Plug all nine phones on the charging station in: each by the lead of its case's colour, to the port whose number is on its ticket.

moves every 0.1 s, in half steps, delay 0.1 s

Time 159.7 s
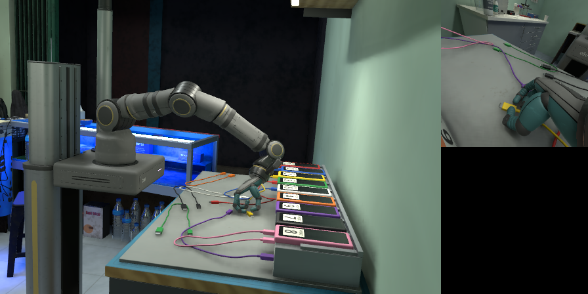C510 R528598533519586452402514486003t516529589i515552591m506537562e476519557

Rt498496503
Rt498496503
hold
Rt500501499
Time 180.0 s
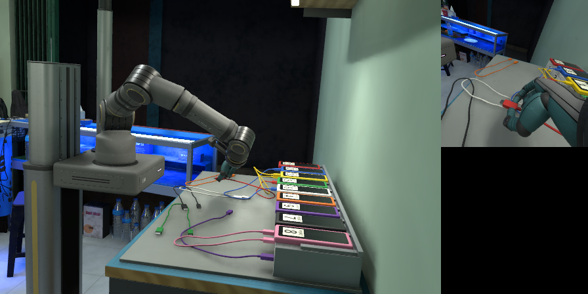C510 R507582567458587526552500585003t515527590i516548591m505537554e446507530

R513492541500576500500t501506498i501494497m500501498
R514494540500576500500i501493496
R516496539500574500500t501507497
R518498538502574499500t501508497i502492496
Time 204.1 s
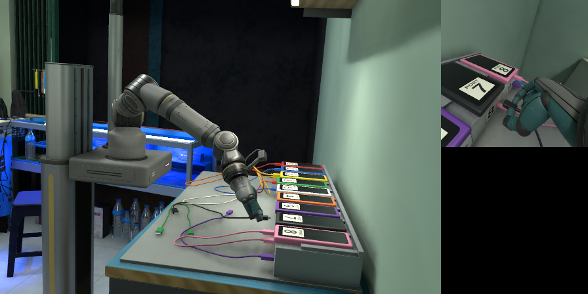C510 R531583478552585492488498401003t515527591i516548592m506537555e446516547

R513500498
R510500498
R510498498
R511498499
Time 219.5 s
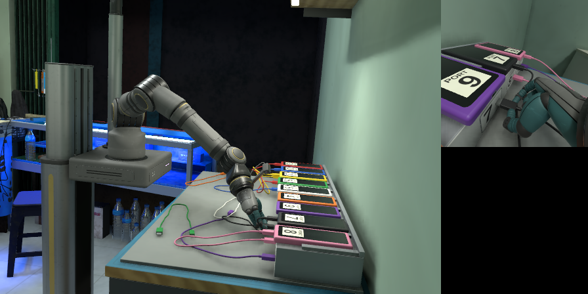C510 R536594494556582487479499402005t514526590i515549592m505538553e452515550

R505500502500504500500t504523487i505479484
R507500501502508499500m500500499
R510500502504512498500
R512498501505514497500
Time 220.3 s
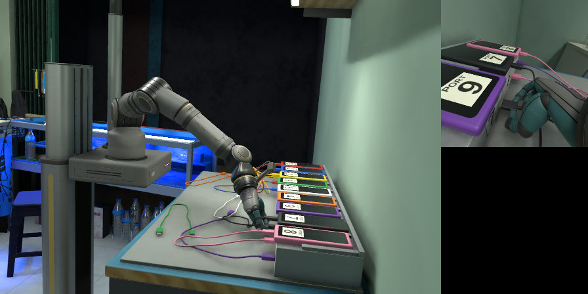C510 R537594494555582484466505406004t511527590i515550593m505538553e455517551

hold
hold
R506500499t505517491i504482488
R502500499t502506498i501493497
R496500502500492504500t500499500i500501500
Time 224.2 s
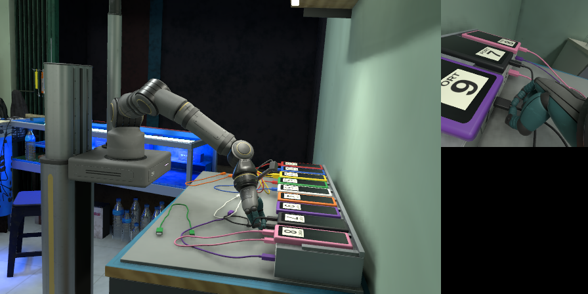C510 R535594495549587492467510406000t513531590i516543590m506537553e454518550

R523500502
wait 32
R513500505i502489494
R503500505t502505497i501496497m500500502
R501500506t501496501i499507500m500499504
R498498505t501490501i498513501m500498507
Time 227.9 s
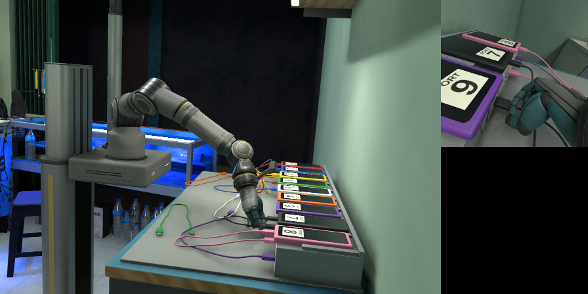C510 R535594495549587492467510406000t514531589i516546590m506537555e453517550

R484488508500500500500t501488502i498513501m500499507
R469474510t501489502m500500505
R459448517500492500500t500496500
R460430528498480501500t500500499i500501500
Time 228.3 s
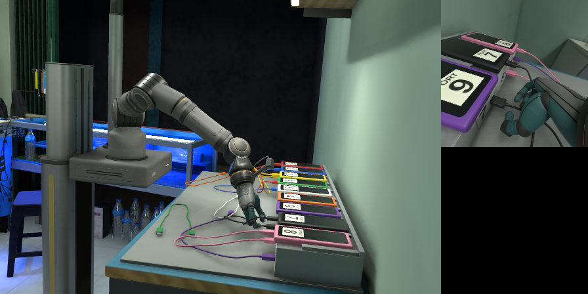C510 R531590497550586493469510406015t514519591i514558591m506536562e449511550

R469424548496462502500
R480432569496446502500t500501500e430426520
R490452591496434502500
R492472604496428500500
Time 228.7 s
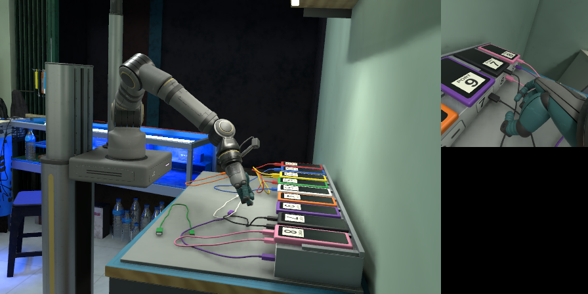C510 R526578508550587505496508400014t514521590i514558591m506536562e437498553

R492488614497426499500
R491498617497426499500
R491500617497426499500e466476516
R493502616496426497500e475480516
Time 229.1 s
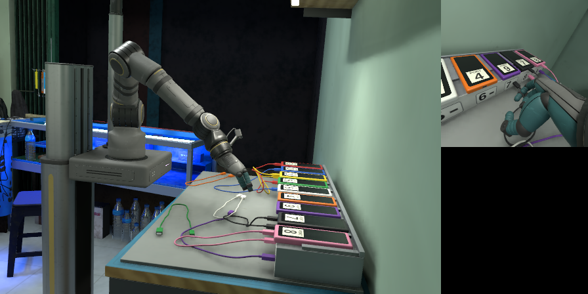C510 R524577528544587523540505408014t514521591i514558591m506536562e430491558

R493502616498426496500e489476523
R493500616498426496500
R493500616498426496500
R493500616498428496500
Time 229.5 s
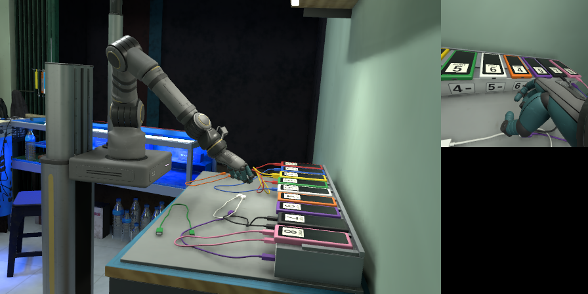C510 R523577549531587538575502434014t514521591i514558591m506536562e430486563

R493502612498436496500
R494500605501448497500
R494500589501468497500
R495500573502484499500
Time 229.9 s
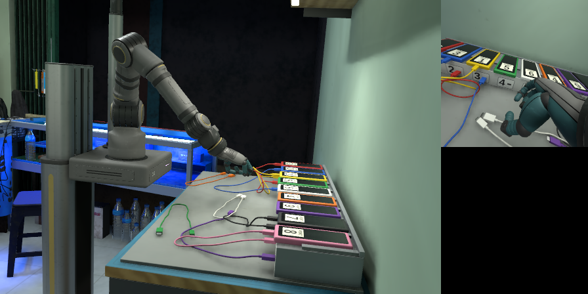C510 R521577568519587546593500463014t514521591i514558591m506536562e431484566

R496500544500494500500
R499500521
hold
hold
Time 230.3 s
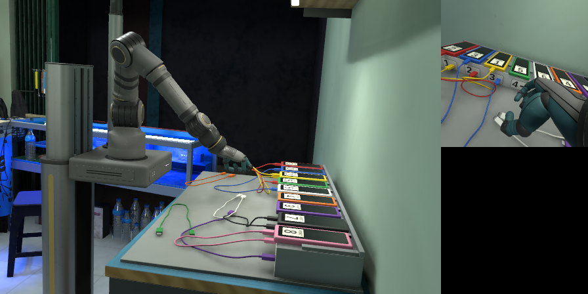C510 R520577574518587547594500465014t514521591i514558591m506536562e430484565

hold
B500496500
B500486500
B500472500
B500458500
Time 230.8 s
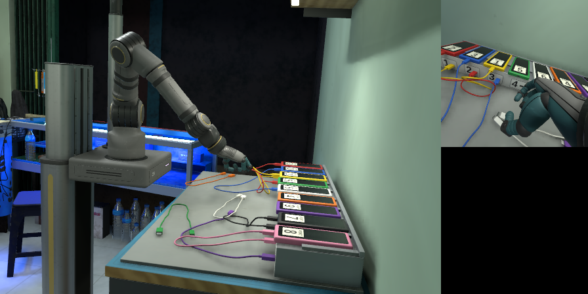C510 R520577571518587546594500465014t514521591i514558591m506536562e429484560

B500447500
B500440500
B500438500
B500440500
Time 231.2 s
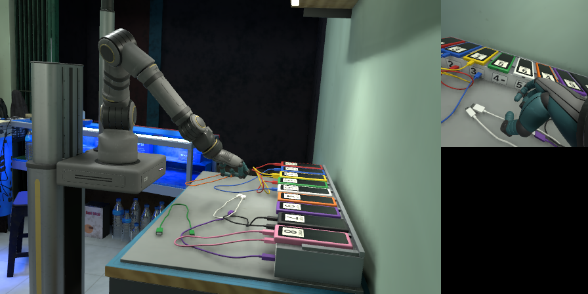C510 R516577549518587547594500465014t514521591i514558591m506536562e425484537

B500446500
B500456500
B500469500
B500484500
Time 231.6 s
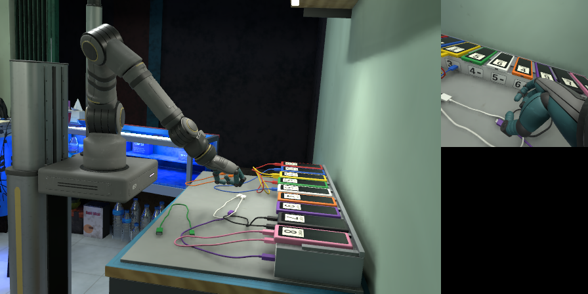C510 R512577527518587547594500465014t514521591i514558591m506536562e422484518

hold
hold
hold
hold
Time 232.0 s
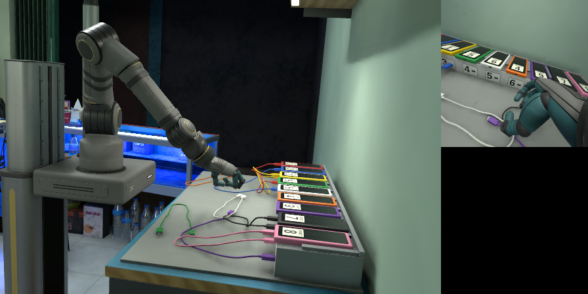C510 R512577526518587547594500465014t514521591i514558591m506536562e422484517

R501528497t500501500i500499500
R504556498500502500500
R505572497t500504499i500496499m500501499
R505568497t500500499i500499500m500501501
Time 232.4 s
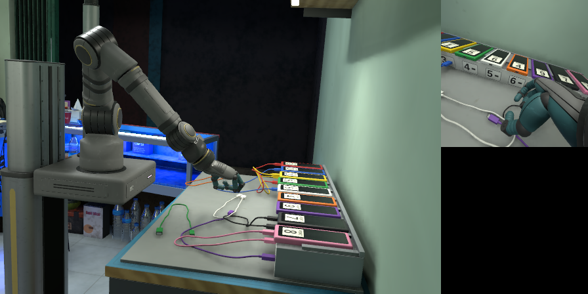C510 R512585526518587547593500464012t514522590i514557591m506536562e420494506

R504544498500502500500t500503499i500497499m499500500
R502522499t500500501i500500501m500500501
Rt500501500i500498500
Rt500499501i500501501
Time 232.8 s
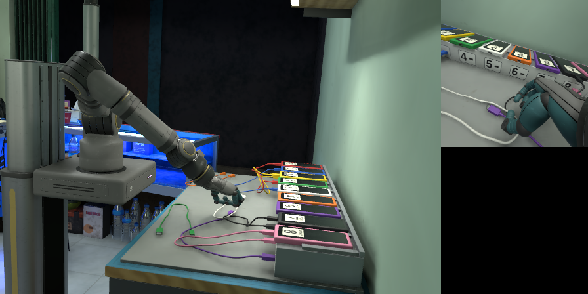C510 R513590525518587547593500464010t514524590i514555591m505537562e417504499

R500500500
R500504504i500501500
R501518526498502496500e477570466
R504532545497504493500e468622451
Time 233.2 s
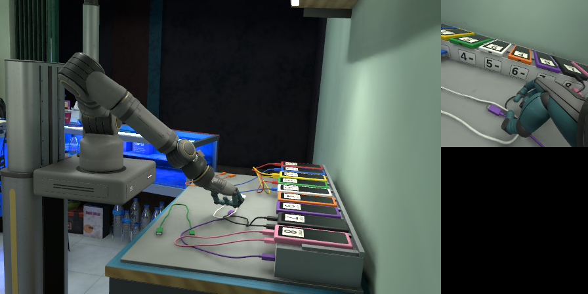C510 R512592527518587546593500464011t514523591i515556592m506537562e416507497

R505542544498506490500e472634456
R506542526e488600475
R503532512498502496500
hold
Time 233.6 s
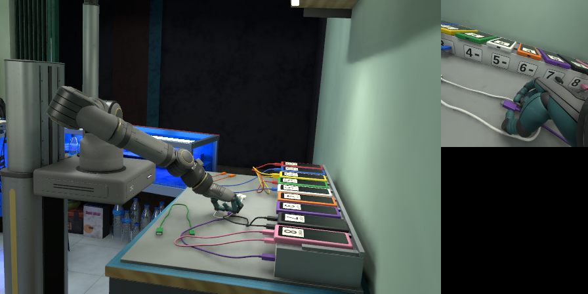C510 R513599533523586545592495461011t514523591i515556591m506537562e413526491

hold
hold
hold
hold
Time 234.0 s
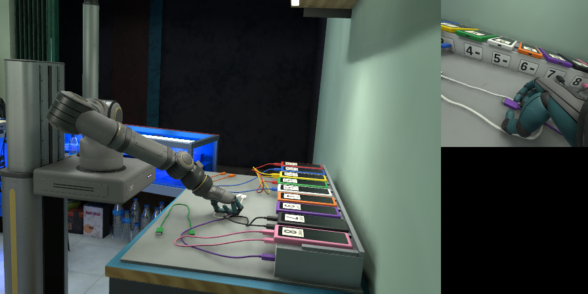C510 R513599533524586544592495461011t514523591i515556591m506537562e413527491

hold
hold
hold
Rt500500499
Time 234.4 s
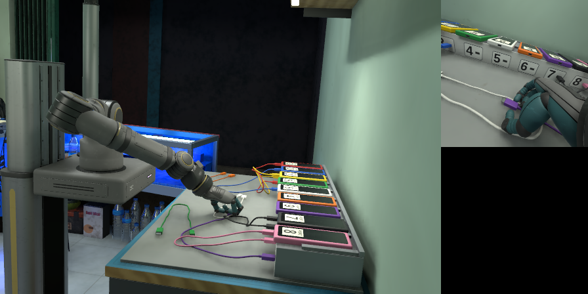C510 R513599533524587544592495461011t514523591i515556591m506537562e413527491

Rt500505500i500496501
hold
Ri500499500
Ri500501500
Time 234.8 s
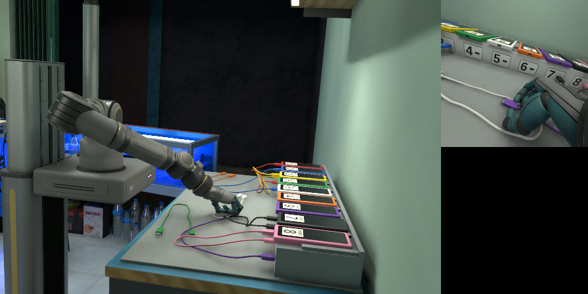C510 R514599532524587544592494461006t514527591i515555592m506537562e413527491

hold
Rt500501500
Rt500501500
Rt500501500
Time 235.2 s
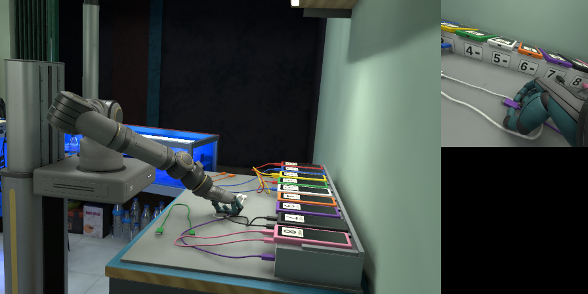C510 R513599533524587544592494461005t515528591i515556591m506537562e413527491

Rt500502500
Rt500502500
Rt500502500
Rt500502500
Rt500502500
hold
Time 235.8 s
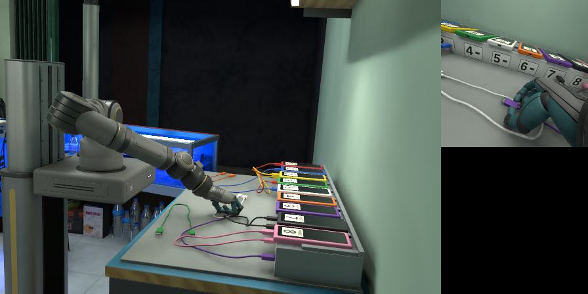C510 R513599533524586544592494461003t515531591i515556591m506537562e413527491

Rt500502499
hold
Rt500503500
Rt500500499i500498499
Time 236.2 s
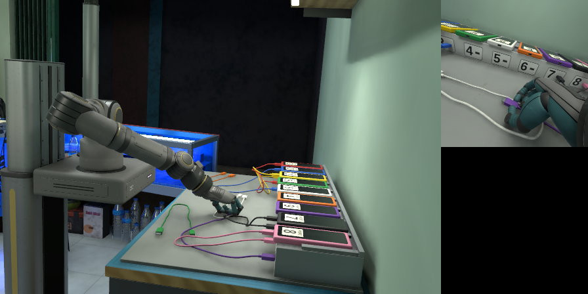C510 R513599533524586544592494461001t515532590i515556591m506537562e413527491

Rt501503497i501494498m500500498
Rt501505496i501492497m500500497
R500496500
R498482501m500500497
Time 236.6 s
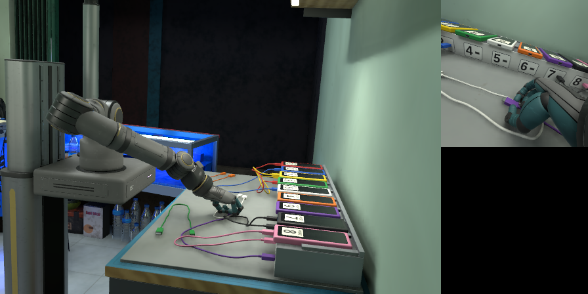C510 R514599533524587544592494461000t515533589i515555591m506537560e413527491

R498466501
R500452500m500500497
R500454500
R500470500
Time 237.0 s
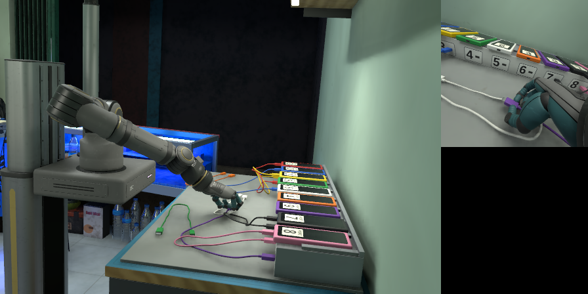C510 R513593533524586544592495461000t515532590i515554591m506537557e413519493

Rm500500498
hold
hold
R505482487m500500498
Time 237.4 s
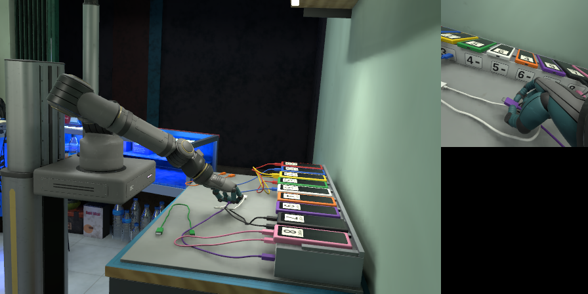C510 R513590533524586544592495461000t515532590i515554591m506537555e413517493

R508464474500506500500e496458515
R510456464500522500500e485474511
R510462460501542502500e479512499
R512472455501560502500e486536489
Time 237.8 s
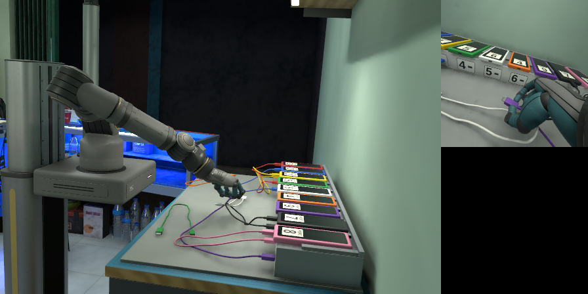C510 R515584526530587540585496447000t515532590i515554591m506537553e411513495

R512478450501572502500e502540486
R514484447500576500500e523534489
R514490447500578500500e543524493
R516498446501580502500e560518496
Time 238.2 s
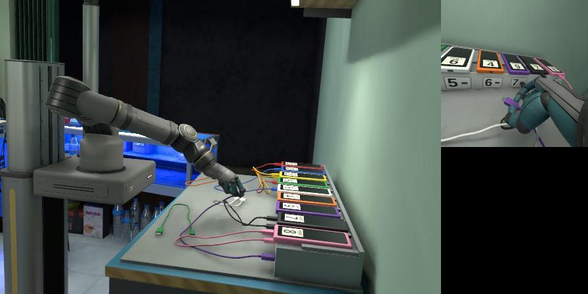C510 R517581518543587526557496418000t515532590i515554591m506537553e413519493

R519500447503580501500e573514501
R522502448503580501500e586512508
R528502451500578500500e595516514
R533504458500574500500e595520519
